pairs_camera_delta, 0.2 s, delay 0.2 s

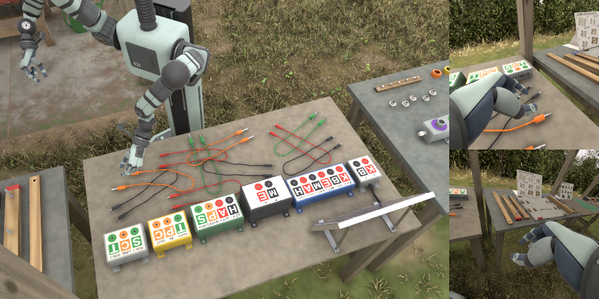R -758 -298 1429, 46 72 52, -53 69 -49, 14, tips 12 21 105, 13 58 105, 5 36 63, -9 34 56. L -386 77 1312, -67 58 46, -29 -78 55, 13, tips 12 -21 104, 13 -57 105, 6 -37 63, -9 -34 56. Base. Camera 1238, 0 -58 -81

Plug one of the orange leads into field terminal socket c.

R: position x=-1 y=+2 z=+0 rotation rx=+0.1 ry=+0.1 rz=+0.0 grip=+1 thumb thumb_x=+0 thumb_y=+0 thumb_z=+0 index index_x=+0 index_y=+0 index_z=+0 middle middle_x=+0 middle_y=+0 middle_z=+1 ring ring_x=+0 ring_y=+1 ring_z=+0 | L: position x=-3 y=+42 z=+60 rotation rx=-0.4 ry=+0.8 rz=+0.9 grip=+1 thumb thumb_x=+0 thumb_y=+0 thumb_z=+0 index index_x=+0 index_y=+0 index_z=+0 middle middle_x=+0 middle_y=+0 middle_z=+0 ring ring_x=+0 ring_y=+0 ring_z=+0 | base forward=+0 left=+0 turn_left=+0.0
